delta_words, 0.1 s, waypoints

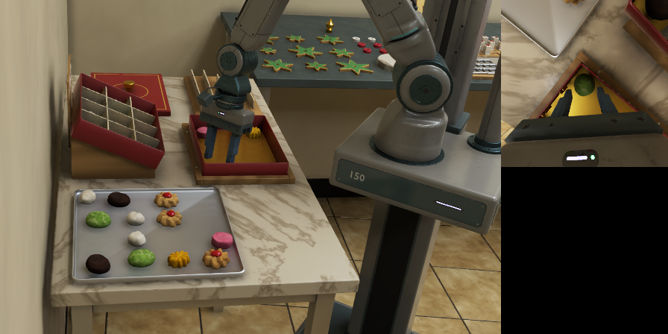R 3 731 1400, -9 99 -14, -83 0 56, 47. Base. Camera 755, 5 47 88, 100 -10 0

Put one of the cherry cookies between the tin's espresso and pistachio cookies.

R left 7 up 28 near 11 tipaway 0 B501500500
